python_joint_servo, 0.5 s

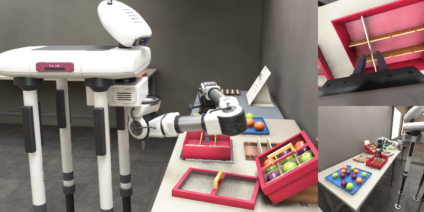R joints 28 99 -74 135 -73 95 -69, 484 216 934, 0 0 -100, 3 100 0, 30. Torso joints 572. Base. Camera 493 -1426 1481, -13 96 -24, 99 13 -1
arm.servo_j([0.483, 1.723, -1.297, 2.352, -1.267, 1.650, -1.206])
arm.gripper.move(0.030)
torso.move(0.572)
base.move(0.000, 0.000, 0.000)

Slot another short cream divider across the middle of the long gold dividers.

arm.servo_j([0.479, 1.791, -1.285, 2.217, -1.223, 1.654, -0.997])
arm.gripper.move(0.027)
